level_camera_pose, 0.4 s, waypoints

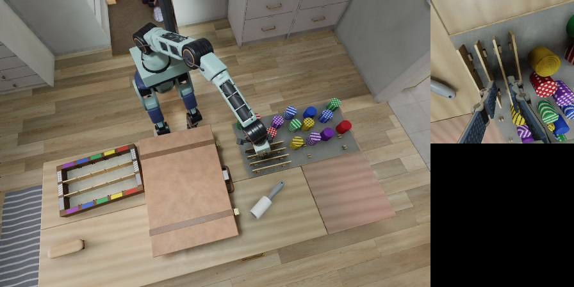R 226 1001 369, 30 95 8, -25 0 97, 24. Base. Camera 1116, -1 93 37, 100 1 0
R557750342530595508475500597024 B500500500

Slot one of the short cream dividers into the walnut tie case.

R562756345529595508476499597024
